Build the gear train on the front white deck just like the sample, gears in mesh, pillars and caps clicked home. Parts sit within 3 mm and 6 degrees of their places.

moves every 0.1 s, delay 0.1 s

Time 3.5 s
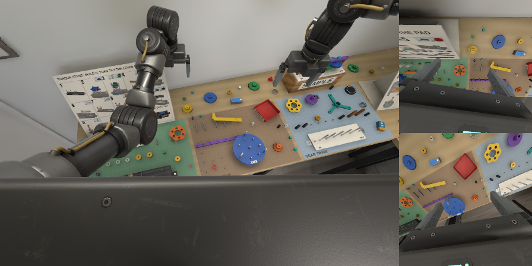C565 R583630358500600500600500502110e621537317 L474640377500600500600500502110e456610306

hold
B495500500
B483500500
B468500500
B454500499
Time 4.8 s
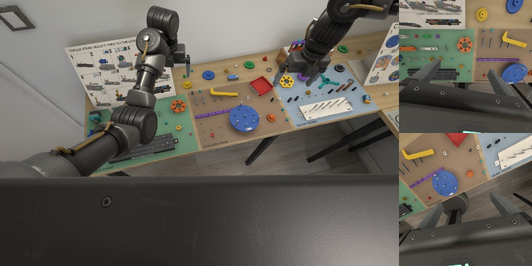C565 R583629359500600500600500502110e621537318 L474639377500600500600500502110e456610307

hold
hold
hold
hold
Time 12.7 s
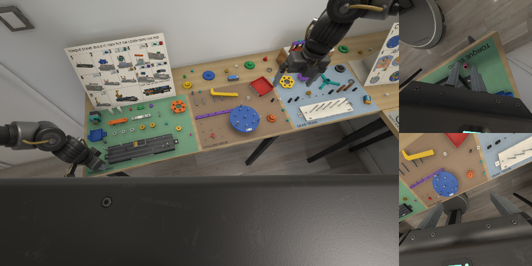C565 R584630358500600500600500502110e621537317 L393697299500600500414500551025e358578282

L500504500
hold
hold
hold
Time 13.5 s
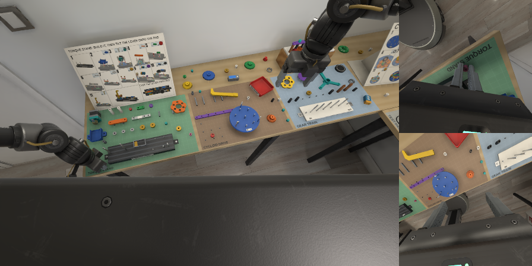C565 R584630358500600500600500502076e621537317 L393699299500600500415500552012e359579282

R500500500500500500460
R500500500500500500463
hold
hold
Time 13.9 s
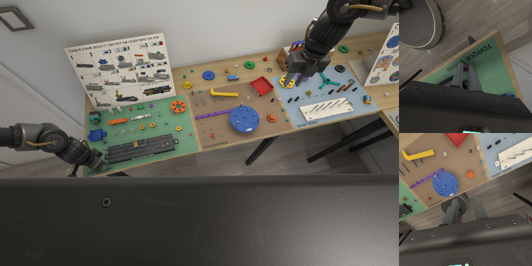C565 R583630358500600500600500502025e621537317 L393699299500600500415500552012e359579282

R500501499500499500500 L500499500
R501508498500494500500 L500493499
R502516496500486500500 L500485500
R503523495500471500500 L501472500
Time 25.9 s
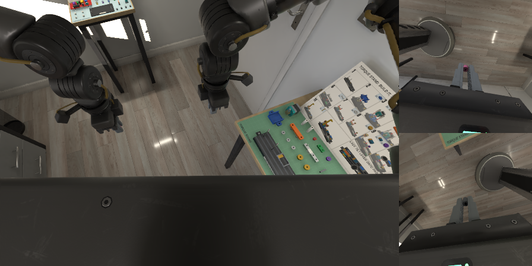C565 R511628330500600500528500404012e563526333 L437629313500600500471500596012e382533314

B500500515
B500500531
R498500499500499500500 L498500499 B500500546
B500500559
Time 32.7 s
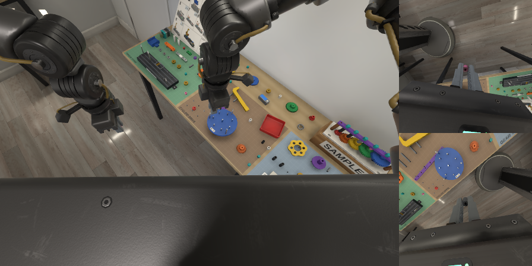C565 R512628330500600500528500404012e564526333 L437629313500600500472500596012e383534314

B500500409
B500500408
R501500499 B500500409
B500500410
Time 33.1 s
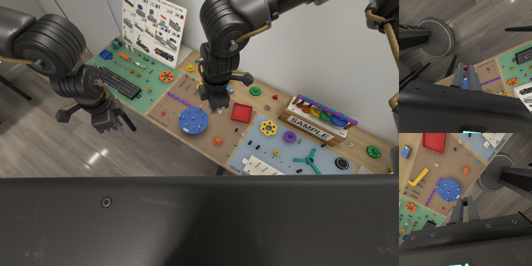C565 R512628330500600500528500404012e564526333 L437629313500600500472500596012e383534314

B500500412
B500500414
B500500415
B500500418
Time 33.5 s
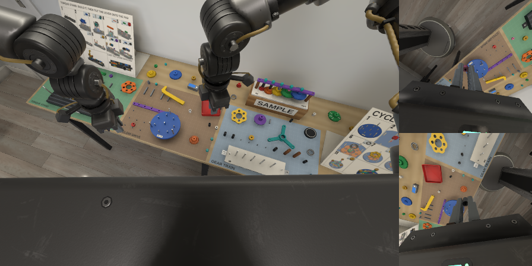C565 R512628330500600500528500404012e567526331 L437629313500600500472500596012e386534318

B500500421
B500500424
B500500427
B500500433
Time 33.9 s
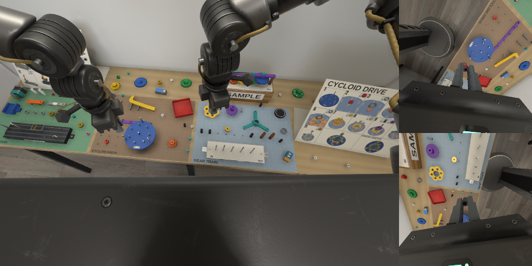C565 R512628330500600500528500404012e566526331 L437629313500600500472500596012e385534317

B500500437
R499499500 B500500440
B500500445
B500500451
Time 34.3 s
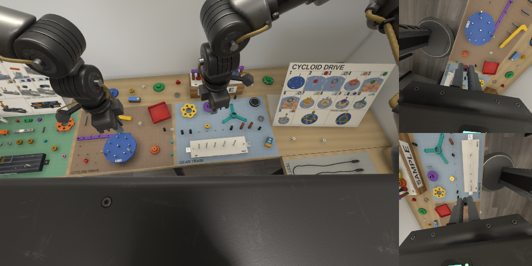C565 R512628330500600500528500404012e566526331 L437629313500600500472500596012e384534317

R499500499 B500500456
L499500499 B500500461
B500500467
B500500473
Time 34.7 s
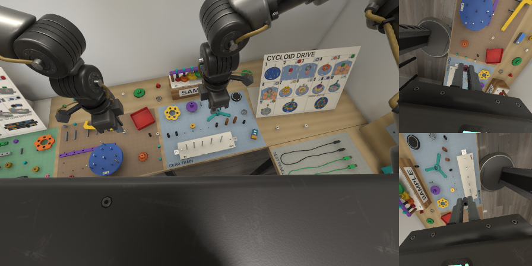C565 R511628330500600500528500404012e564526332 L437629313500600500472500596012e383534316

B500500478
B500500484
R499500500 L499500499 B500500490
hold
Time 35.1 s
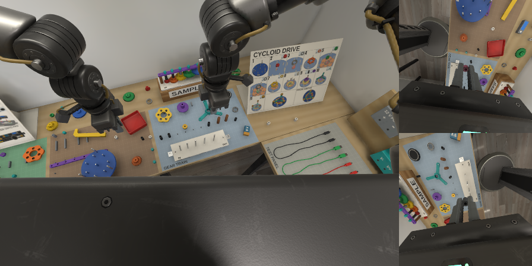C565 R511628330500600500528500404012e563526333 L437629313500600500472500596012e382534314

hold
hold
hold
hold
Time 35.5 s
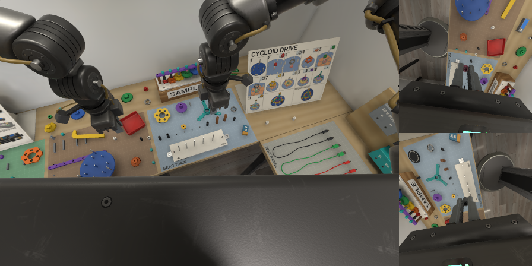C565 R511628330500600500528500404012e563526333 L437629313500600500472500596012e382534314

hold
R500502500 L500501500
R500506500e500506500 L500506500e500506500
R500513500e500513500 L500513500e500513500
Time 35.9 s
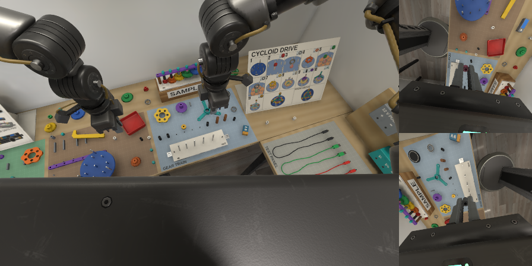C565 R511629330500600500528500404012e563527333 L437630313500600500472500596012e382534314

R500520500e500520500 L500520500e500520500
R500525500e500525500 L500525500e500525500
R500530500e499530501 L500531500e500530501
R500529500e500528501 L500529500e500529501
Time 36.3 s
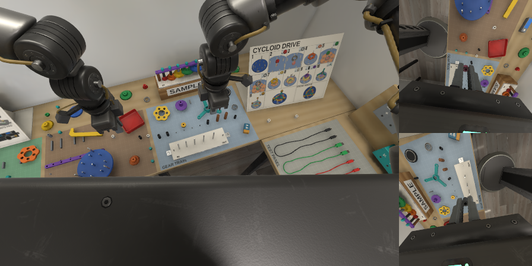C565 R511629330500600500528500404012e563527333 L437630313500600500472500596012e382534315

R500524500e500524500 L500524500e500524500
R500522500e500522500 L500521500e500522500
R501521499e500521500 L500521499e500522500
R501519499e500519500 L501519499e500520500
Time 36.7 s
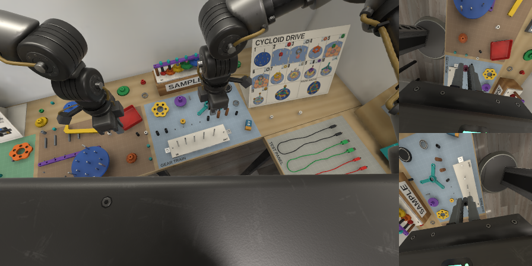C565 R511630330500600500528500404012e563528333 L437631313500600500472500596012e382535315

R500519500e500519500 L501519500e500519500
R500519500e500520500 L500519500e500519500
R500520500e500520500 L500520500e500520500
R500521500e500521500 L500522500e500521500
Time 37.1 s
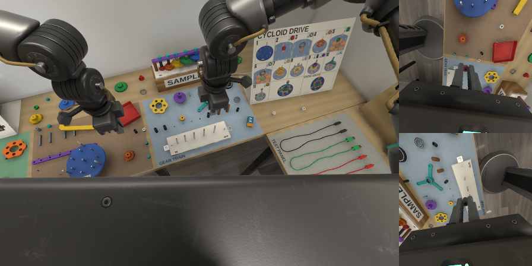C565 R511630330500600500528500404012e563528333 L437631313500600500472500596012e382535315

R500522500e500522500 L500522500e500522500
R500522500e500522500 L500521500e500521500
R500520500e500520500 L500520500e500520499
R500522499e500522500 L500522500e500522500
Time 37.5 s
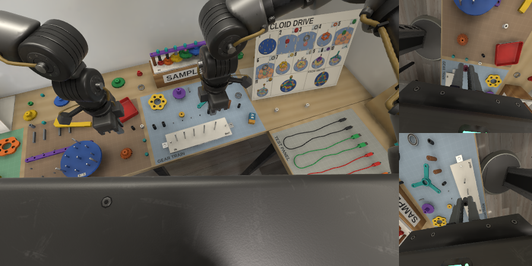C565 R511630330500600500528500404012e563528333 L437631313500600500472500596012e382536315

R500520499e501521500 L500521500e500521500
R500519500e501520500 L500519500e500520500
R500514500e501515499 L500514500e500515499
R500508500e501509499 L500508499e500509499
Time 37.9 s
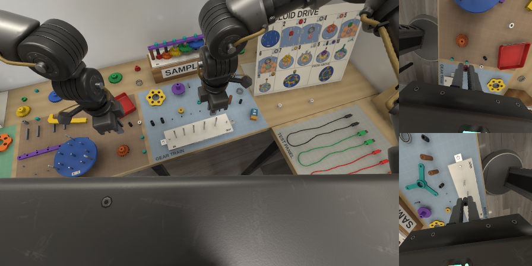C565 R511630330500600500528500404012e563529333 L437631313500600500472500596012e382536315

hold
R500500500
hold
hold
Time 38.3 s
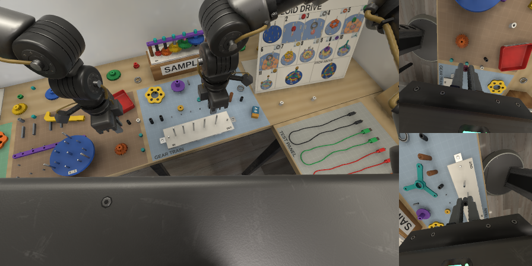C565 R511628330500600500528500404012e563527333 L437629313500600500472500596012e382534314

hold
R494502497500499500500
R488505494500498500500
R485511493500497500500
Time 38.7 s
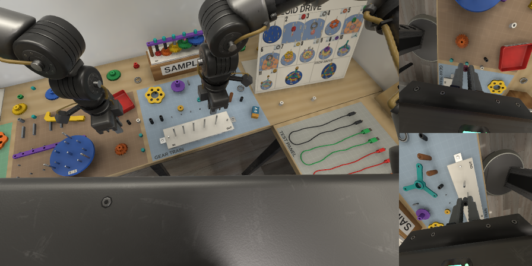C565 R510629329500600500529500404012e561528333 L436630312500600500472500596012e382534314

R486516494500497500500
R491516496
R496512498
R500507500 L501500500
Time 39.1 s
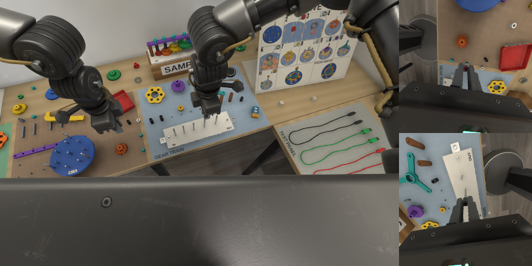C565 R506634327500600500532500405012e557531333 L437630312500600500472500596012e382534314

R501504500
R500502500
hold
hold
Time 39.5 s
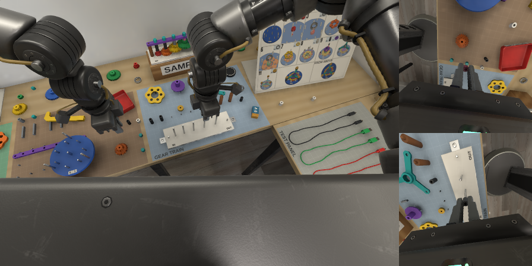C565 R505636327500600500532500405012e556533333 L437630313500600500472500596012e382534314

hold
R500501500
R500503499
R500504499
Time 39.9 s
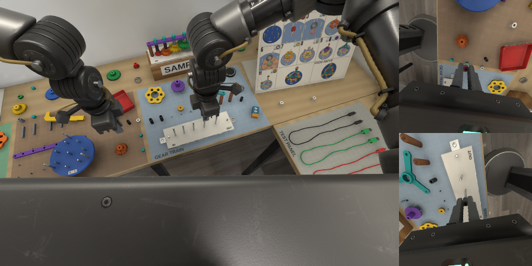C565 R505636327500600500532500405012e556533333 L437630313500600500472500596012e382534314

R500505500
R500504500
R500505500
R500506500
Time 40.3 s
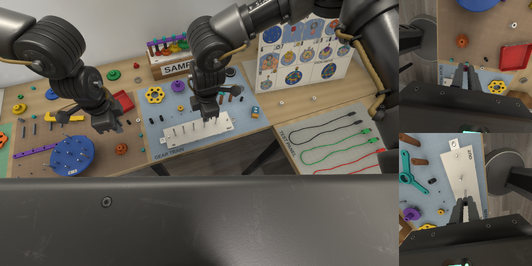C565 R505638327500600500532500405012e556535334 L437630312500600500472500596012e382534314

R500510500
R500517500
R500524500
R500528500
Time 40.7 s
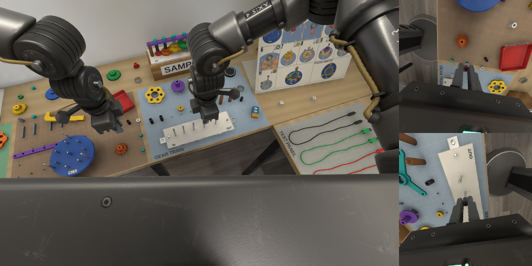C565 R505642327500600500532500405012e555537334 L437630313500600500472500596012e382534315

R500527499
R500522499
R500515500
R500509500
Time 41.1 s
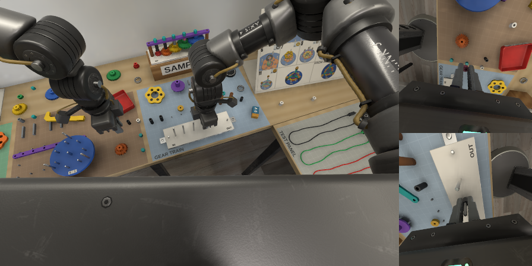C565 R505652327500600500532500405012e554546334 L437630312500600500472500596012e382534314

R500505500
hold
hold
hold
R500501500500500500512
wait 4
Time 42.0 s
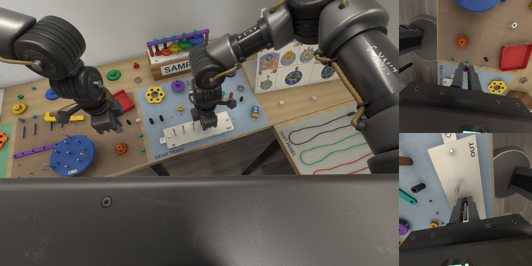C565 R505653327500600500532500405012e554548334 L437630313500600500472500596012e382534315

hold
hold
hold
R501495499
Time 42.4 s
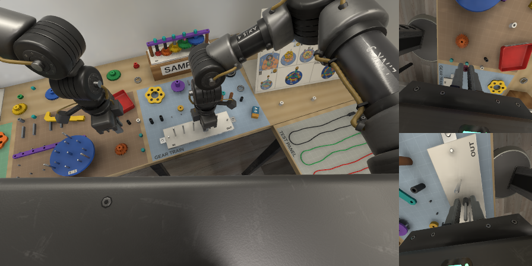C565 R505654327500600500532500405024e554548334 L437630312500600500472500596012e382534314

R501486499
R500471500
R500455501e504462498
R504450509500499500500 L504500501
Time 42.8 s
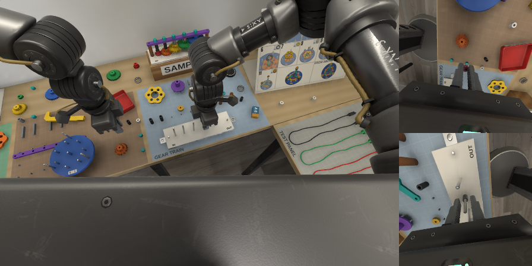C565 R505644327500600500532500405024e555540334 L437630312500600500472500596012e382534314

R511456523500498500500 L512500502
R520470539499496500500 L524500504
R526484552499495500500 L538501507500499500500
R529494558500495500500 L548501509
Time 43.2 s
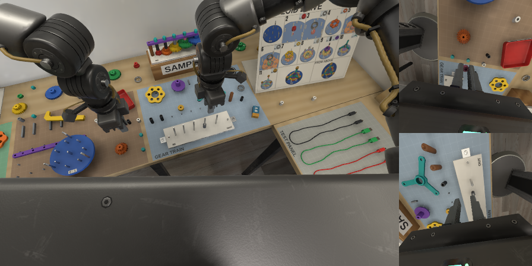C565 R510631337500600500535500406024e561530334 L442629314500600500472500596012e387534318

R529498558500495500500 L555501510500499500500
R526498553500495500500 L557501510500499500500e558499523
R522498546500496500500 L557501510e560499518
R516498535501497500500 L556501509500499500500
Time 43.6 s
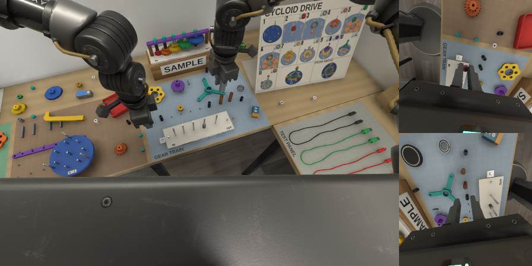C565 R521631360500600499542499409024e567529333 L465630318500600500470500595012e412534328

R511499524 L557501509500498499500
R507499514501499500500 L556500509
R503499506 L552501509
L543505508501499500500
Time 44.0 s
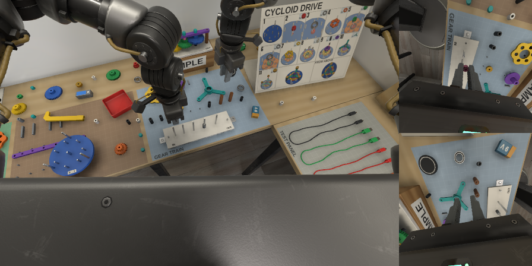C565 R524630366500600500543500410024e567529333 L485630322500600499469501595012e431535331

L532510506
R500500500 L520513503
L509513502
L502509501
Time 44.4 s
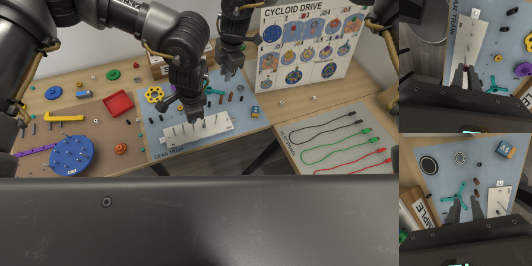C565 R524630367500600500543500410024e567529333 L494634323500600500468500595012e440538332

L500506500
hold
hold
L501500500
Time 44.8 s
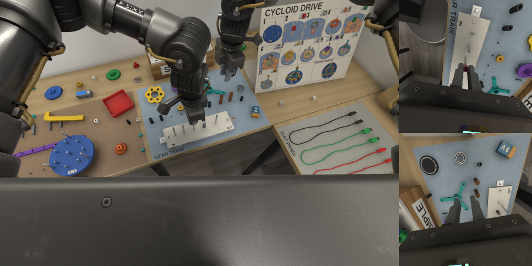C565 R524630367500600500543500410024e567529333 L495636323500600500468500595012e441540332

hold
hold
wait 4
L500502500
L500504500
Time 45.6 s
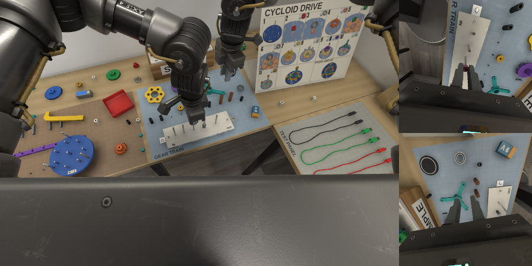C565 R524630367500600500543500410024e567529333 L495636324500600500468500595012e441540332

L500505500
L500504500
L500504500
L500504500
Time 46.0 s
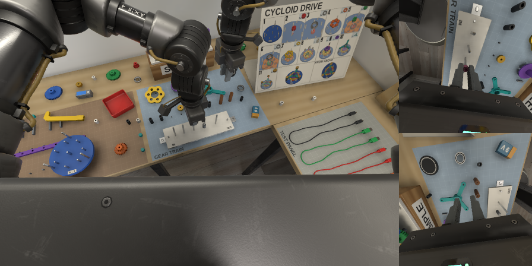C565 R524630367500600500543500410024e567529333 L495638324500600500468500595012e441541332

L500507500
L500511500
L500518500
L500523500e504515500
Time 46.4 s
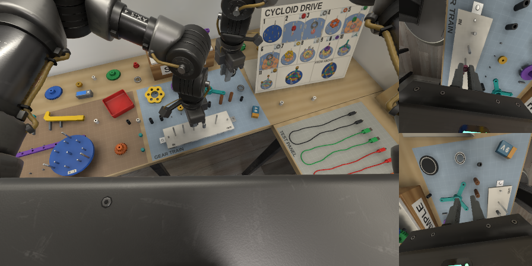C565 R524630367500600500543500410024e567529333 L495642324500600500468500595012e442545332

L500526500
L499527500
L499522499
L499516499
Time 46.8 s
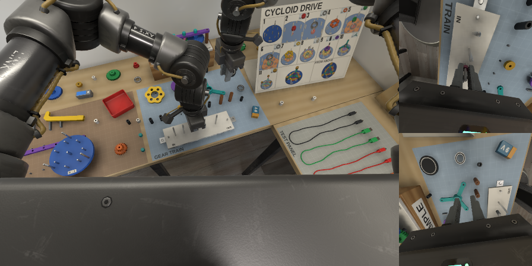C565 R524630367500600500543500410024e567529333 L495652324500600500468500595012e443552332

L500509500
L500506500
hold
hold
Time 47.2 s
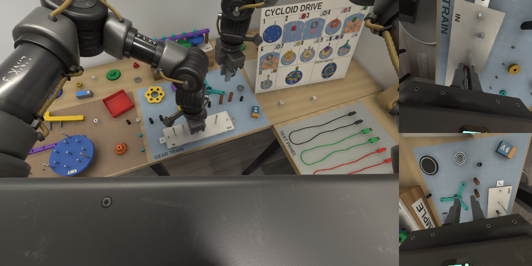C565 R524630367500600500543500410024e567529334 L495654324500600500468500595012e444554332

hold
L500501500500500500516
hold
hold
L500500500
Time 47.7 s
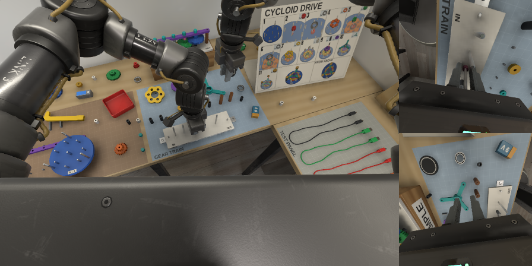C565 R524630367500600500543500410024e567529333 L495654324500600500468500595028e444554332

L500495499
L500487499
L500472500
L500457500
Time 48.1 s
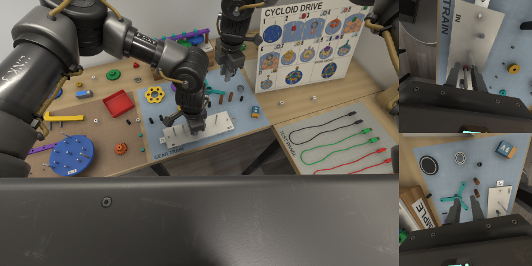C565 R524630367500600500543500410024e567529333 L495653324500600500468500595028e443553332

L491449503500497500500
L477451508499492501500
L460464514499480502500
L448480518498465502500e451482496
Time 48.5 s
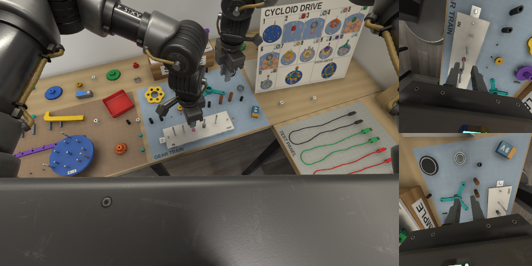C565 R524630367500600500543500410024e567529333 L492636325500600500464500593028e438540332

L443493519498453502500e448493494
L445498520497447502500e453490492
R497500497 L451499520497446503500e457494492
R493501492 L455498522497445502500e459497490
